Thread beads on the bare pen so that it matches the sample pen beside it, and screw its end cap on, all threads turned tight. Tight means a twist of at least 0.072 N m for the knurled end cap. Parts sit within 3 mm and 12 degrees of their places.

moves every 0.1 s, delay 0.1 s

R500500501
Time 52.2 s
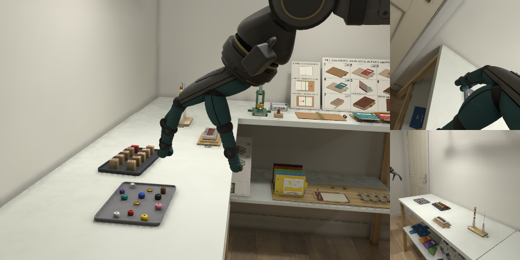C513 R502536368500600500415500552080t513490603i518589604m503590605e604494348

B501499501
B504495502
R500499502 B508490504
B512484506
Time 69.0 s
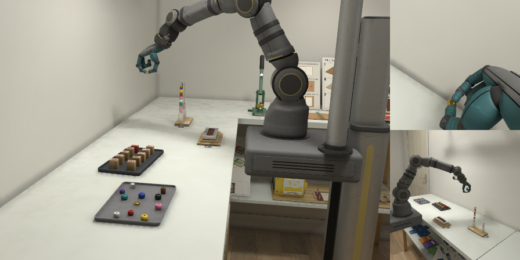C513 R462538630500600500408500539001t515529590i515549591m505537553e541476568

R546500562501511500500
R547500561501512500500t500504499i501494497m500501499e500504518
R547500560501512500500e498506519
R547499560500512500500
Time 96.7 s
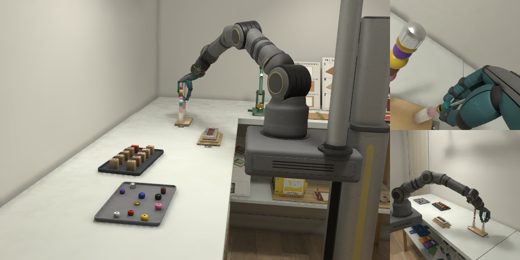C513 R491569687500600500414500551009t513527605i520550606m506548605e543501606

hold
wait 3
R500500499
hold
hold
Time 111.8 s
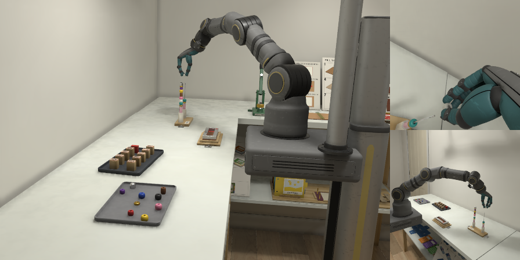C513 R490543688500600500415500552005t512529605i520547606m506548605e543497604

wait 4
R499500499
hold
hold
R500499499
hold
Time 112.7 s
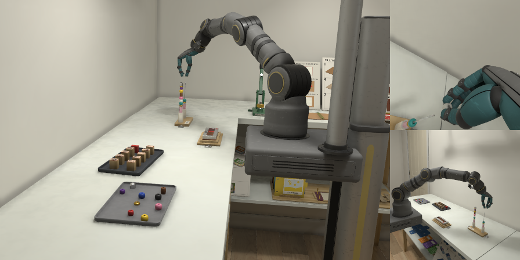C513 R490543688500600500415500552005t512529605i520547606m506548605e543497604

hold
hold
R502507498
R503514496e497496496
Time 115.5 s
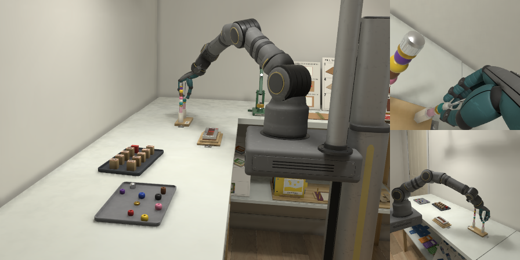C513 R491567687500600500415500552013t512526605i520552606m506552606e542500605

Ri500504499
Ri500501500
R500498500
R500487500i500499500
R499473500
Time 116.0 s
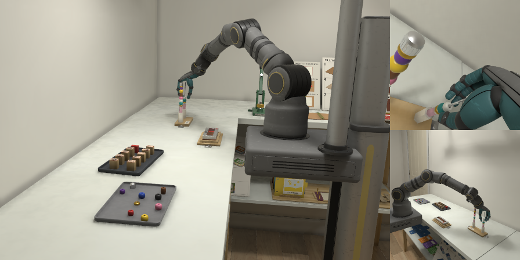C513 R491567687500600500415500552018t513524605i520555606m506555606e542499605

R499453499
R497439495499499500500t500499500i500501500m500501500
R489443479499496500500
R479455461500492500500
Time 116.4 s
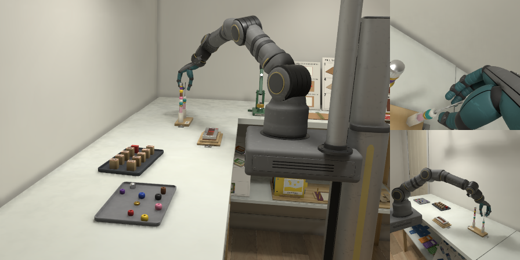C513 R491552686500600500414500552019t513523605i520555606m506555606e543495602

R469473444500489500500
R463486435500487500500
R461494430499486500500
R461498429499486500500
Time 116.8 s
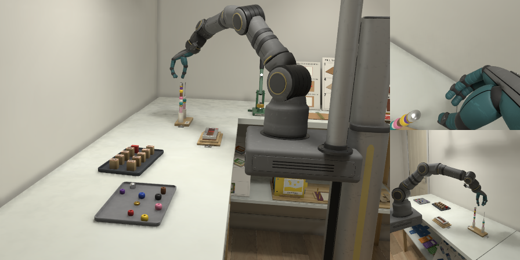C513 R481543669500600500409500542020t513523605i520556606m506556606e543486591

R460499428499485500500
R460500427500485500500
R460500427500485500500
R461499427500486500500
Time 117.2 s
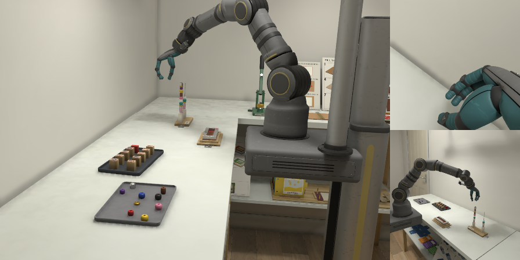C513 R467543644500600500403500525020t513523605i520556606m506556606e543480581

R462499427499486499500
R462499427499487500500
R464499426499486500500
R467500425500486500500
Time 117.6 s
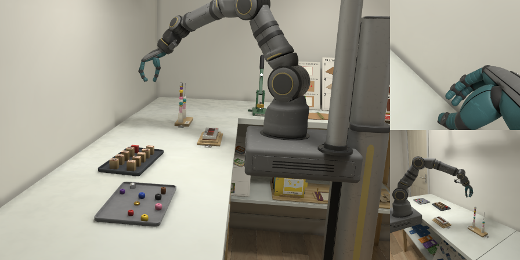C513 R455543620500600500400500510020t513523605i520556606m506556606e542478575

R471500424500486500500
R474500422500486500500
R478499421500485500500
R482499420500485500500
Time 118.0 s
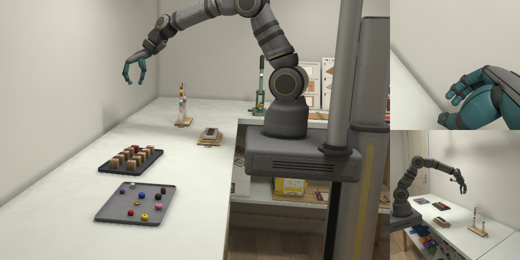C513 R447543599500600500400500496020t513523605i520556606m506556606e541477569

R487499419499484500500
R492499419499484500500
R498499419499484500500
R503499419500484500500
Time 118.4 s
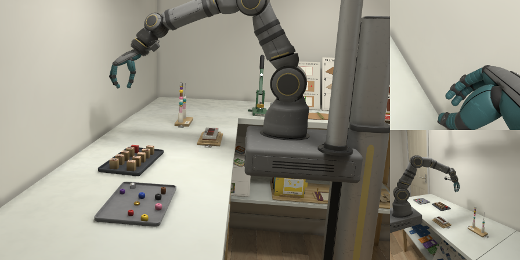C513 R443543573500600500402500479020t513523605i520556606m506556606e542475563

R509500419500483500500
R514499420500483500500
R521499422499483500500
R526499423499484500500
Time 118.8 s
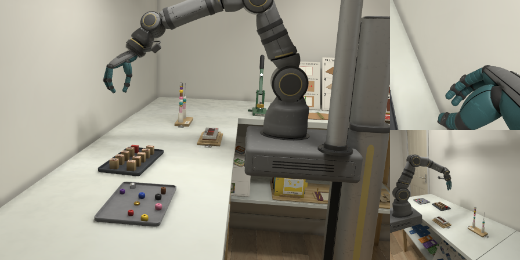C513 R446543547500600500408500462020t513523605i520556606m506556606e545474558

R529499424499485500500
R531500424500485500500
R531500425500485500500
R531500425500485500500
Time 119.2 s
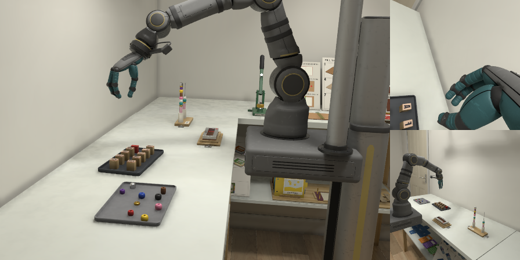C513 R456543520500600500417500445020t513523605i520556606m506556606e549472554

R531504425500485500500
R531510426500486499500
R531518428499485499500e493504482
R529526430499485500500
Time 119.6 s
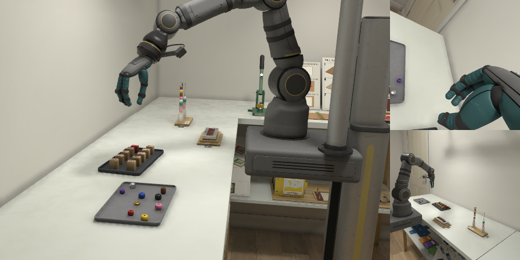C513 R466545496500600500426500432020t513523605i520556606m506556606e549472550

R528535433499485500500
R527541436500486500500
R526545439500486500500
R526547440500486500500
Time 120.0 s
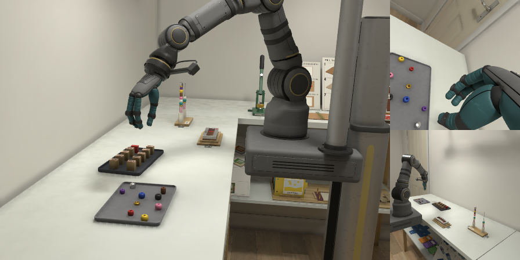C513 R474555477500600500437500422020t513523605i520556606m506556606e543476542

R525548442499486500500
R523548446499487500500
R518543459499490500500
R511536473499493501500
